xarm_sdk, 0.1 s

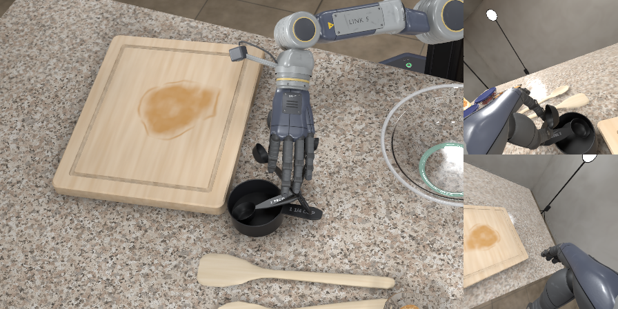R 592 3 346, 0 0 -100, 100 0 0, 96, tips 15 -12 123, 21 106 124, 4 106 125, -13 107 122, -28 104 102. L 648 529 135, 30 20 -93, -31 -90 -29, 53, tips 20 -30 126, 22 -57 126, 4 -139 114, -15 -134 108, -35 -118 91. Camera 905 1315 1264, -14 -59 -80, -93 36 -11
right.set_servo_cartesian([591.9, 2.6, 346.2, -179.8, 0.1, 90.0])
right.set_gripper_position(850)
right.move_thumb(14.9, -12.0, 123.1)
right.move_index(21.1, 105.6, 124.2)
right.move_middle(3.9, 106.3, 125.3)
right.move_ring(-12.6, 106.7, 121.6)
right.move_little(-28.2, 104.4, 102.2)
left.set_servo_cartesian([648.2, 528.8, 135.3, -162.6, -12.0, -22.8])
left.set_gripper_position(470)
left.move_thumb(19.7, -30.0, 125.5)
left.move_index(21.7, -56.9, 126.0)
left.move_middle(4.0, -139.2, 114.2)
left.move_ring(-15.3, -133.5, 108.2)
left.move_little(-35.0, -118.2, 91.3)

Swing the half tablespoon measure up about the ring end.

right.set_servo_cartesian([592.2, 2.3, 346.1, -179.9, 0.0, 90.0])
left.set_servo_cartesian([642.3, 530.5, 138.0, -162.3, -16.7, -24.3])
left.set_gripper_position(338)
left.move_thumb(20.0, -33.7, 124.8)
left.move_index(21.3, -52.9, 124.7)
left.move_middle(4.0, -139.3, 114.1)
left.move_ring(-15.3, -133.2, 108.6)
left.move_little(-35.0, -118.1, 91.4)
